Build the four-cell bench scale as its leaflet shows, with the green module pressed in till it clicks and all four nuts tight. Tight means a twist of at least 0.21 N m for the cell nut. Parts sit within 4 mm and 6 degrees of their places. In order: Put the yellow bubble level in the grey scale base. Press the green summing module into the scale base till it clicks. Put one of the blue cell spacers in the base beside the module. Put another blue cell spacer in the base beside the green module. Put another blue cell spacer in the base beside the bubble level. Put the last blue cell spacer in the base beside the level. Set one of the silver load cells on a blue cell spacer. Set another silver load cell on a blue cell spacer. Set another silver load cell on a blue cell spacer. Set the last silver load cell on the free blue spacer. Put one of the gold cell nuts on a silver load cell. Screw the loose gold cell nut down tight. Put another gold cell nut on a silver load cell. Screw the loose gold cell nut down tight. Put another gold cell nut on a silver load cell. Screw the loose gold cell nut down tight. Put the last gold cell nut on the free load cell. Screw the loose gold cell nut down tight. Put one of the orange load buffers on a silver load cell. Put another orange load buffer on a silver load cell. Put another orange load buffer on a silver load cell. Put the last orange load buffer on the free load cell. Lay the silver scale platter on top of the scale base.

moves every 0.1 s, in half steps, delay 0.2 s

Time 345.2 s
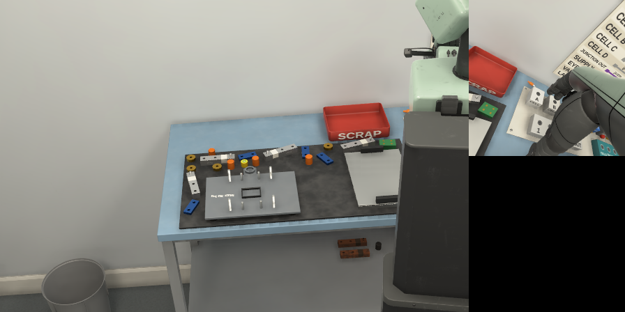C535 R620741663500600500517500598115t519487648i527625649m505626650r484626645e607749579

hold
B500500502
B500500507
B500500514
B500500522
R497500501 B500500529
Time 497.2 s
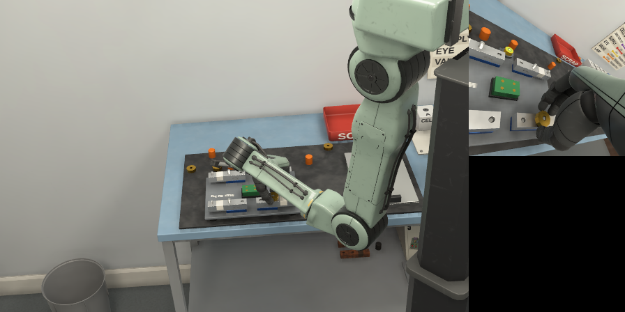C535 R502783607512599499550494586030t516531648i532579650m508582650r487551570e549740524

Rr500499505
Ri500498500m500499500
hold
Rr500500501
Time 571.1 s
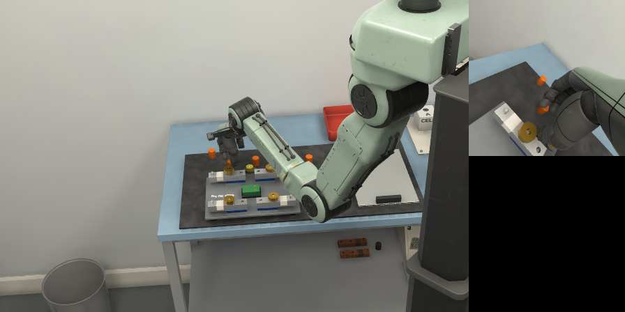C535 R473782649499600500470499595031t516535647i531585650m508586649r486549579e533745553

R460502481t506493502
R456500504t507497501
R464500525t507502500
R477500538t504504500
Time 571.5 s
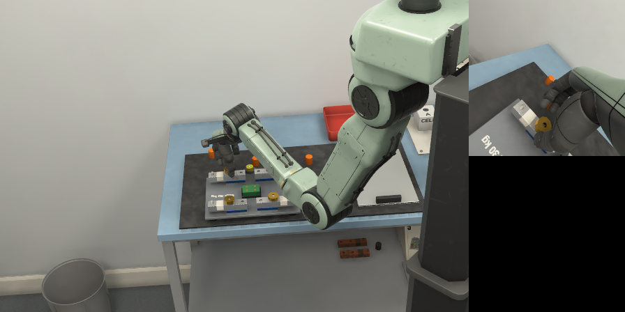C535 R467782643500600500469500595045t517522649i531585650m508586649r486549579e533746549

R501500545t501507499
R525498541t498506499
R542498520t495506499
R550500493t492502500
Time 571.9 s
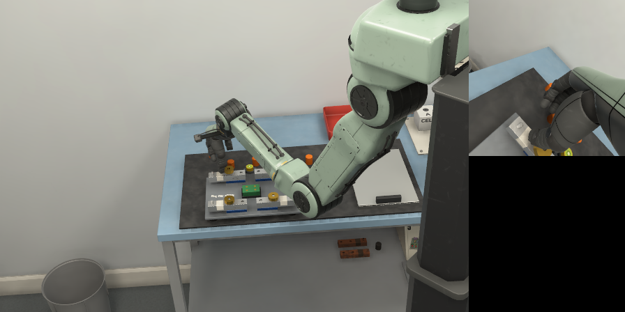C535 R464783650500600500469500595042t527524649i531585650m508586649r486549579e529743555

R539504470t492497500
R519506456t494492501
R494504453t497489502
R474504461t500490502
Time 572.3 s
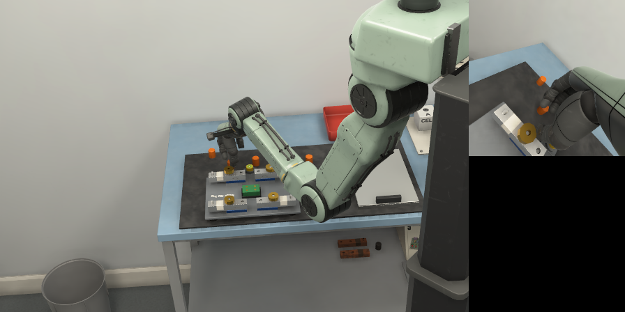C535 R472782650499600500470499595030t519536647i531585650m508586649r486549579e533745553

R462502482t504493502
R458502504t507498501
R466500524t505501500
R479498539t505505499
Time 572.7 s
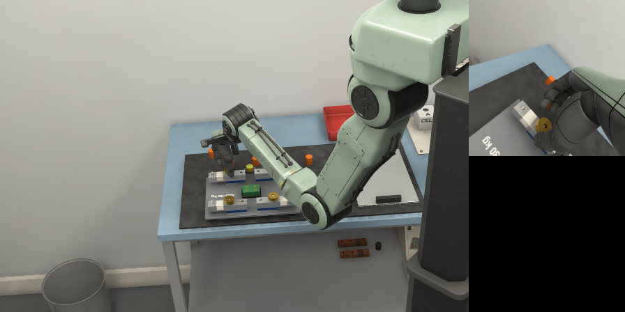C535 R467783643500600500469500595045t515521649i531585650m508586649r486549579e533746549

R501500545t502508499
R524500542t499510499
R543500521t495509499
R550500493t492504499
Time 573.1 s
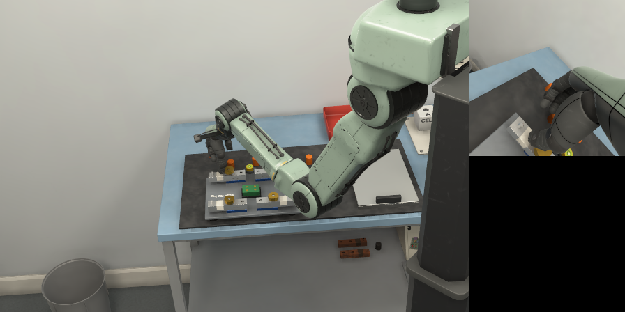C535 R463783649500600500469500595045t525521649i531585650m508586649r486549579e529743555

R539502470t493499500
R519504456t495494501
R495504454t498490502
R477504460t501489502
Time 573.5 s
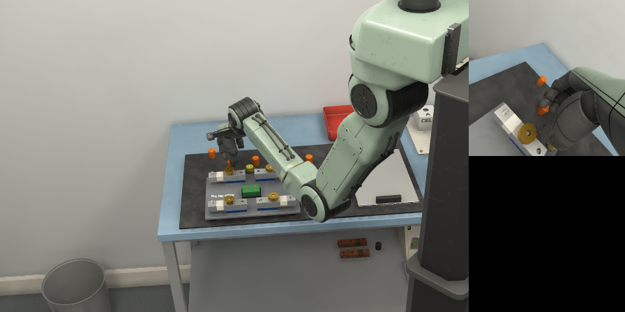C535 R472782649499600500470499595030t517536647i531585650m508586649r486549579e533745553

R463504480t505491502
R456504504t508496501
R464500525t508501500
R477500538t506505500
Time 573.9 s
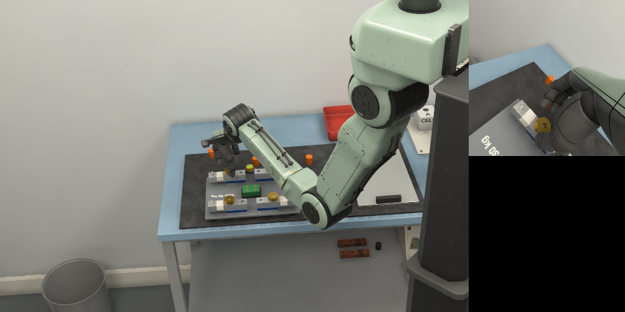C535 R467783643500600500469500595046t514521649i531585650m508586649r486549579e533746549

R501500545t503508499
R524498542t499510499
R543498521t496509499
R550502493t492504500
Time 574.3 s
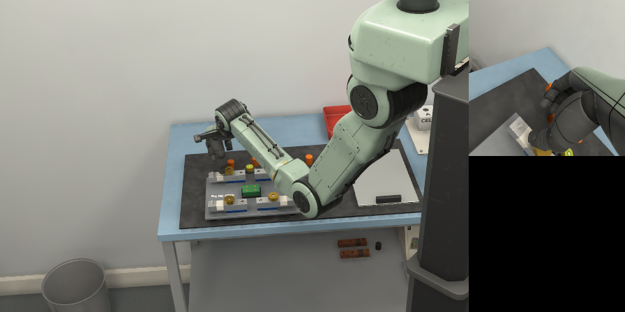C535 R464783651500600500469500595043t527523649i531585650m508586649r486549579e529743555

R537502469t494499500
R517504455t495494501
R494504453t498491502
R477504460t501489502
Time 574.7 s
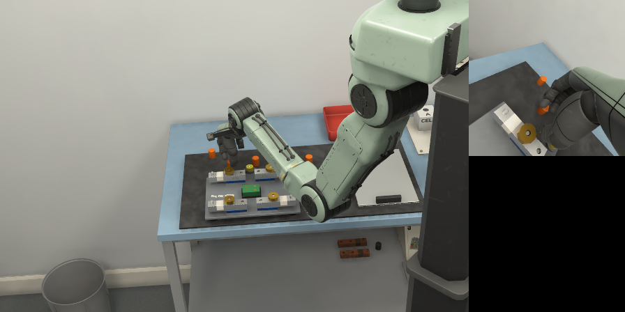C535 R472782649499600501470499595030t517536647i531585650m508586649r486549579e533745553

R463502480t506491502
R456502504t508496501
R462500524t508501500
R477500538t505505499
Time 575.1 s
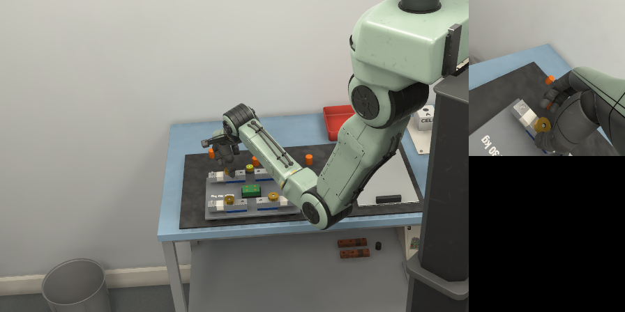C535 R467783643500600500469500595046t515520649i531585650m508586649r486549579e533746549

R503500546t502507499
R524500542t500506499
R543498521t496506499
R551500491t493503500
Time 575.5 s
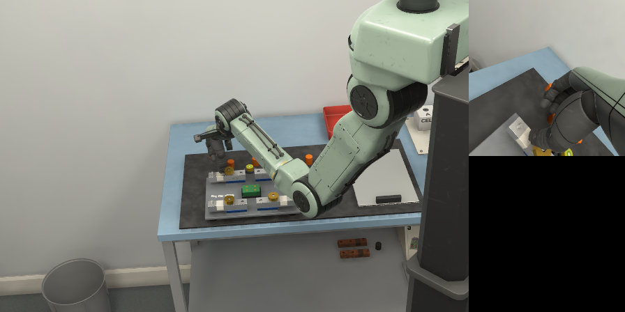C535 R464783651500600500469500595042t527524649i531585650m508586649r486549579e529743555

R538502467t494499500
R517504455t494493501
R494502453t497490502
R478504458t501489502
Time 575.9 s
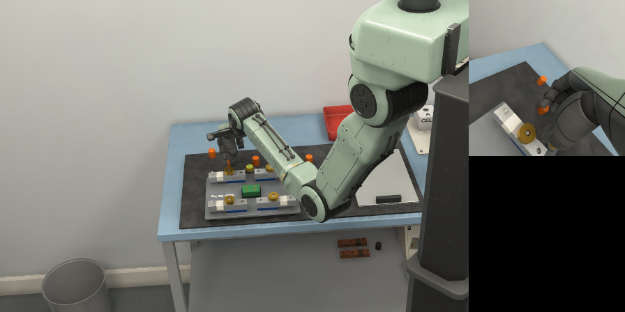C535 R473782649499600501470499595030t518536647i531585650m508586649r486549579e533745553

R481504475t505491502
R491504491t507496501
Rt504500500
Rt502503499
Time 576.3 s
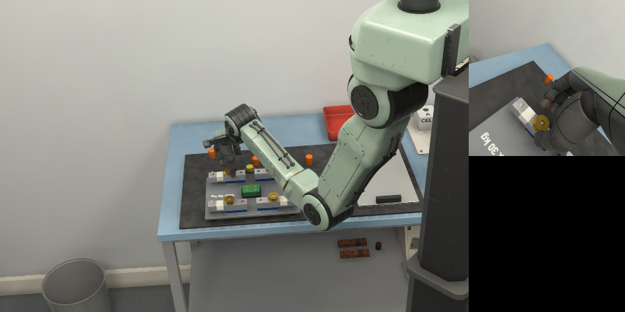C535 R470783642500600500469499595043t517524649i531585650m508586649r486549579e534747548

hold
Rt500502500
R490500502t500502500
R474500508
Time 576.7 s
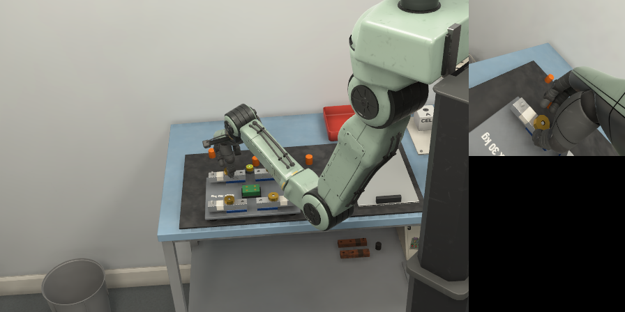C535 R470783642500600500469500595041t520525648i531585650m508586649r486549579e534747548

R466500519t500503500
R468498534
R486498544t500508499
R511498552t498510499
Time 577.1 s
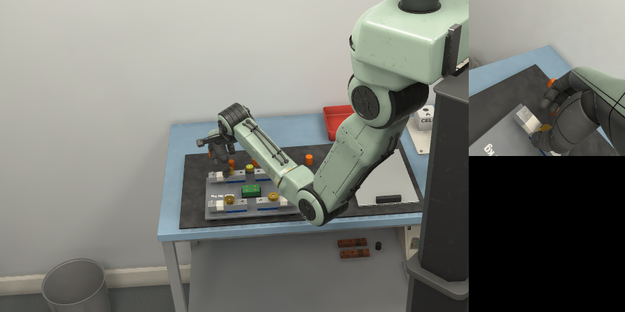C535 R465783645500600500469500595046t520521649i531585650m508586649r486549579e531745551

R536500537
R553500505t496502500
R544498477t499498500
R522498459t500496500
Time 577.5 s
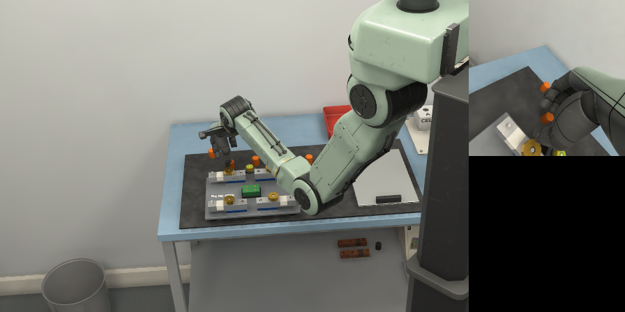C535 R468783653500600500469500595036t520530648i531585650m508586649r486549579e529742557

R501502456
R482504458t503494501
R467504471t505493501
R457504493t507495501
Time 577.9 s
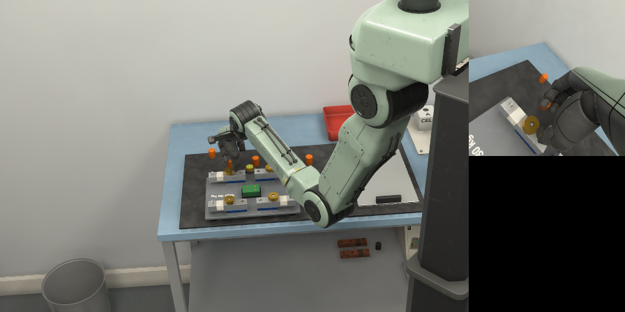C535 R473782645500600501469499595035t514531647i531585650m508586649r486549579e535746550

R457500517t506500501
R467500533
R488500543t501504500
R514498549t499505499
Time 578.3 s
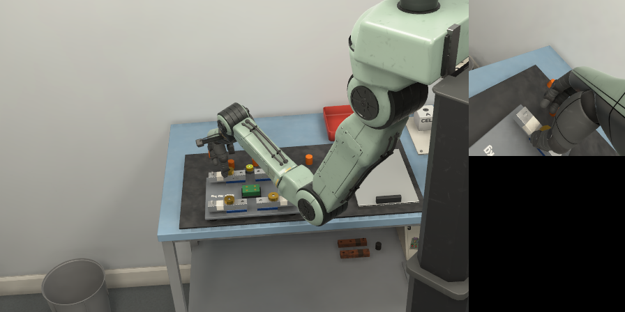C535 R464783645500600500469500595045t522521649i531585650m508586649r486549579e531745551

R535498534t497505499
R550500506t494504499
R544502477t495500500
R527502457
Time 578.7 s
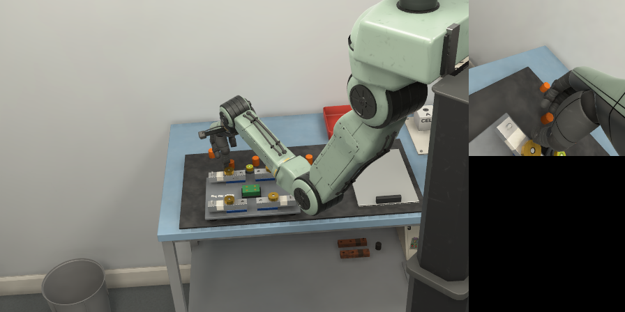C535 R468783653500600500469500595038t523529648i531585650m508586649r486549579e529742557

R503500453t498494501
R481502456t501493501
R466502473
R461502495t505498501
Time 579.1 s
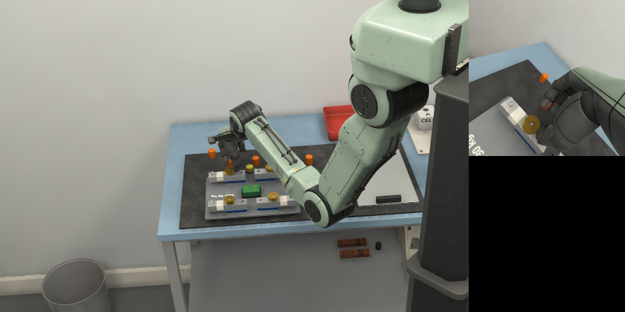C535 R472782645500600501469499595038t514528648i531585650m508586649r486549579e535746550

R461500517
R468500534t503504500
R486498544t501507499
R511498552t499509499
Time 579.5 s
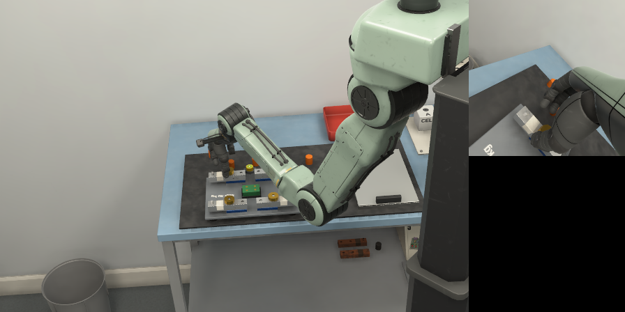C535 R465783644500600500469500595046t520520650i531585650m508586649r486549579e531745551

R535500534t497505499
R553500505t495504499
R544500477t497501500
R524500458t497497500
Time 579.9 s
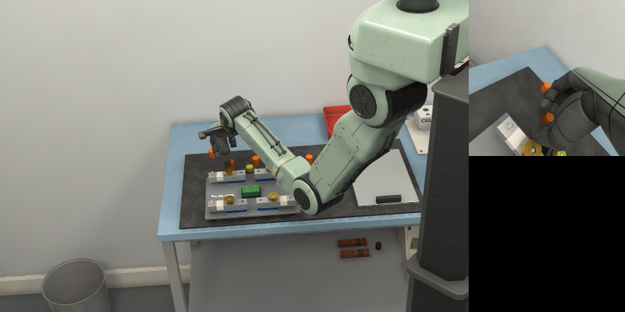C535 R468783653500600500469500595037t521529648i531585650m508586649r486549579e529742557

R502500454t499496501
R482504458t502493501
R478504467
R488506479t507497501
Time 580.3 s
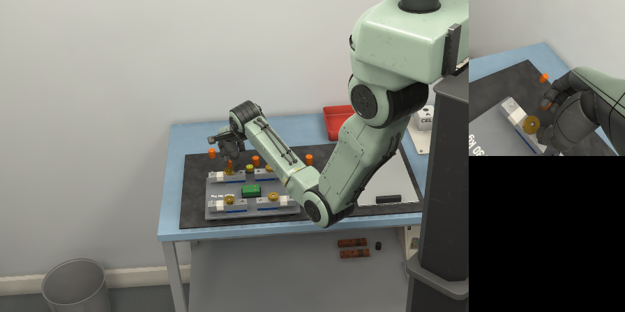C535 R472782645500600501469499595036t514531648i531585650m508586649r486549579e535746550

R498502486501494503500t505499501
R504500486506480505500t501501500
R505502489506464507500
R504502495500450509500
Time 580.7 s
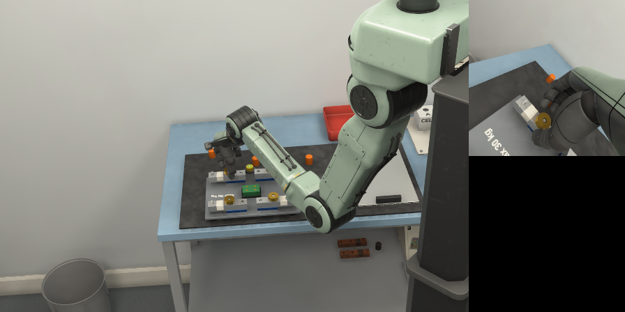C535 R470783640499600502465498594041t521525649i531585650m508586649r486549579e535748547

R504502502496442509500
R502502505494450508500
R500498504494462508500
R502498501496476505500
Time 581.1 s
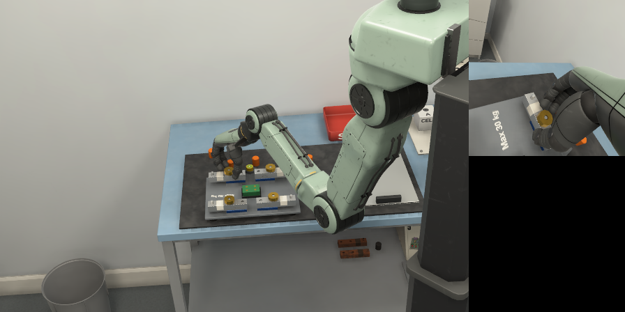C535 R471784639492600500433495574040t520526649i531585650m508586649r486549579e540749547

R503498499
hold
hold
R499500502t499501500
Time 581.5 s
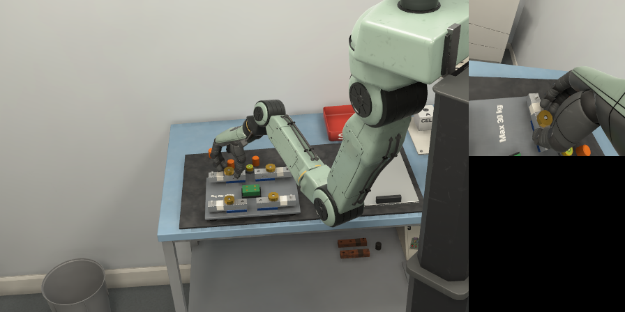C535 R471783639490599496423495564040t520526649i531585650m508586649r486549579e541747551

Rt499505500i500496500m500497500
R498500499t500505500m500496500
Rt500505500i500496500
Rt500504500i500496500m500496500
Rt500504500i500496500m500496500
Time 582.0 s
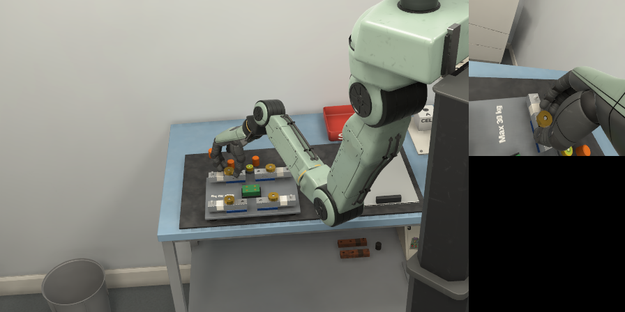C535 R471783640490599496424495564033t519530649i531582650m508583649r486549579e541747551

Rt500504500i500496500m500496500
Rt500504500i500496500m500496500
Rt500499500i500496500m500501500
Rt500503499i499499500m500499500
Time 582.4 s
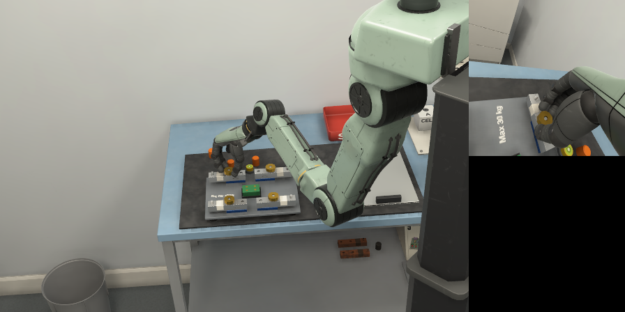C535 R471783640490599496424495564024t520535649i531577650m508579650r486549579e541747551

Rt501515496i499495498m500494498r500500498
Rt502523493i498491497m500490496r500500496
hold
Rm500490496r500500497
Rr500500497
R500500500503510499500r500500497
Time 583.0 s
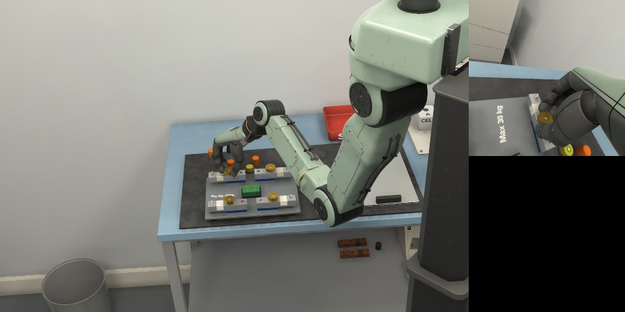C535 R471784639490599496424495564020t519537648i531575650m508578649r486549576e541747551

R498500499504522497500r500501497
R498500499504538495500t503523492i498490497m499489496r500501497
R498500499506554492500t504521493r500501497
R496500498507562490500r500501497
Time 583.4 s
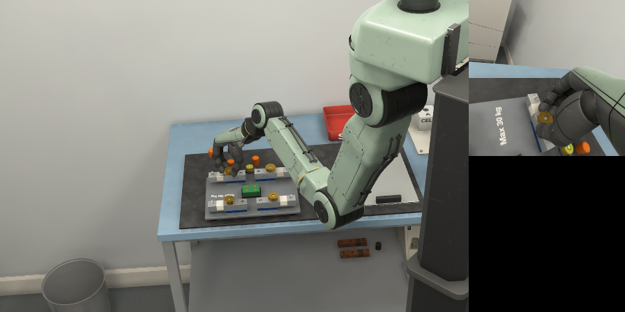C535 R471784639491600498429495570020t518537648i531575649m508578649r486549572e541748549

R496500500505562489500r500501497
R497500501503562488500t505523493r500501498
R497500501503566488500t505520494i499491497m500489496
R499500502502570486500t506523493i498490497m500488496r500501499
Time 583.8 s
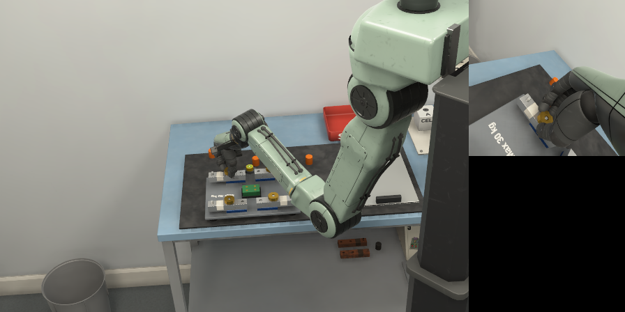C535 R470783639498600504465495594019t517538648i531574649m507578649r486551569e537749544

R501500503502562487500t508527490i498488496m500485494
R504500502500546491500t505527490m499483493
R506500501498528495500i498491497
R509500500m498482492
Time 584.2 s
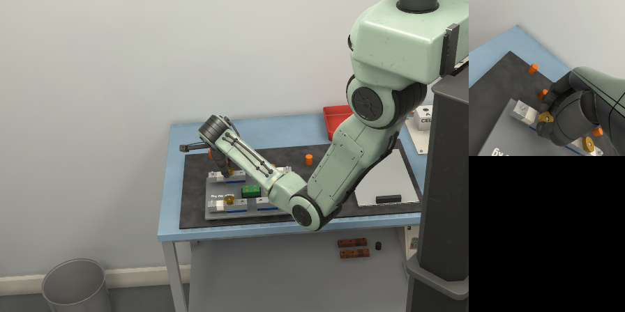C535 R469783640508600505512494599017t519539648i531572649m508579650r486552567e526745548

Rt506526490
hold
hold
R509500500500518500500
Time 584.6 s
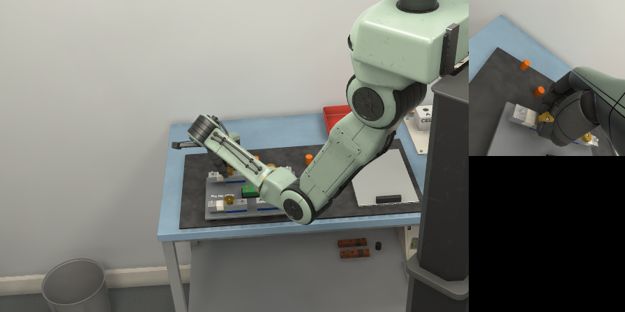C535 R469783640511599503524495597016t518540648i531571649m508579650r486552567e522742550

R511500501500532500500
R509500500498538499500
R509500500499536497500
R510500498499522497500
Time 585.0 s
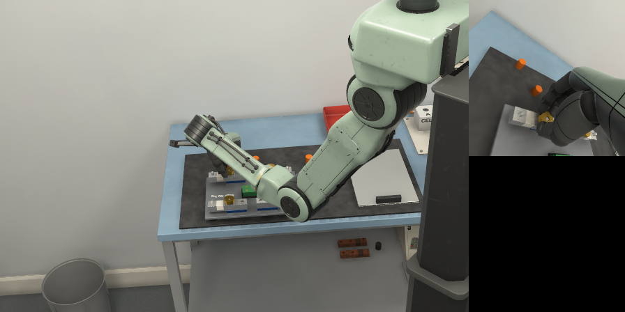C535 R469783640510599502535494594017t518539648i531571649m507579650r486552567e520741552

R511500496498510499500
hold
R511500496t509526490i498493497m499481491
R511500496498504499500
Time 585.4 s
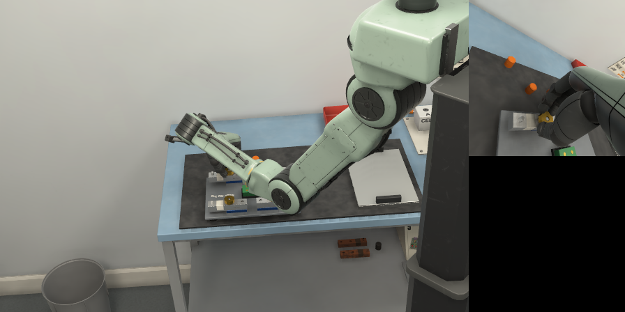C535 R468783640511599501549494587017t517539648i531571649m508580650r486552567e515738554

R510500498498518499500
R510500498498532499500
R506500501498538499500t507527490i497490497m501484493
R504500500498536499500
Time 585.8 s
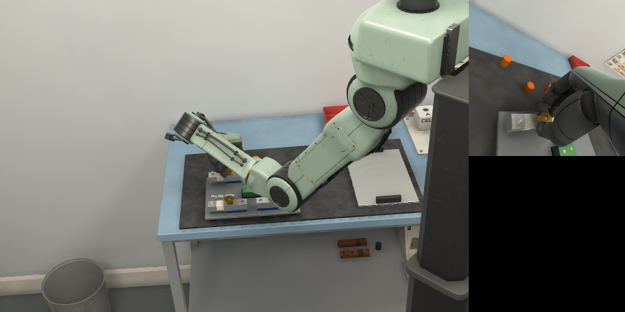C535 R469783640511599500554494584017t519539648i531573649m506578649r486552567e514737555

R505500498498522499500
hold
hold
Rt508521493i498492497m499488495
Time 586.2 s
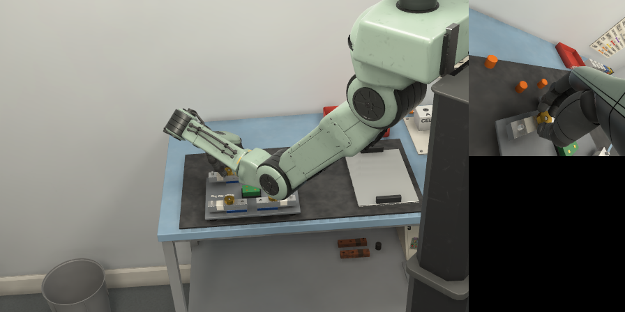C535 R469783640511599497571494570018t516538648i532573649m508578649r486552567e509731560

Rt503507498i499497499m500496499
Rt500499500i500501500m501500500
Rm500501500
hold
R504502497t500500499i499500500m500501500
Rt500498500i499502500m500503500
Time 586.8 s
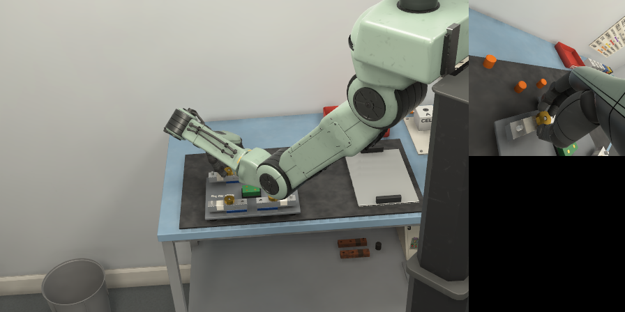C535 R470783640511599497572494570022t516536648i532576650m508579649r486552567e509731560

Rt501492500i499506500m500507501r500498504
Rt503492501i499508500r500497507
Rt503495500r500497509
Rt502499500i500502500m500501500r500499507
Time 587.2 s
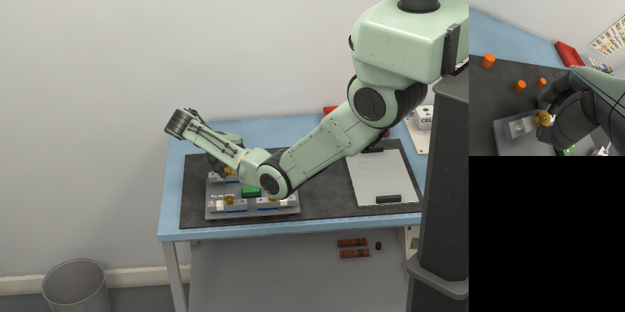C535 R470783640511599497572494569032t517531648i531580650m508584649r486551569e509731560

Rm500499500r500500505
Ri500499500m500498500r500500503
hold
R500498500r500500501
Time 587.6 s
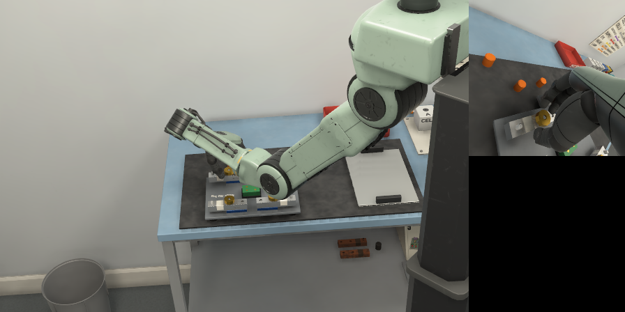C535 R470783640511599496572495569037t519528648i531584650m508585650r486549578e509731560

R500490500
R499480502
R500468513501494503500
R501460527502488505500
R504472548501478507500
